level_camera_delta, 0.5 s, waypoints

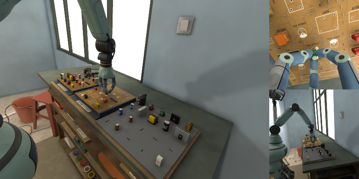R -128 333 660, 2 100 3, -3 -3 100, 10, tips 0 -12 147, 12 7 146, -12 7 146. Base. Camera 1197, 4 42 91, 100 -9 0

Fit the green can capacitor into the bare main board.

R500509499502500499490t500502499i496498498m504498498 B500500500
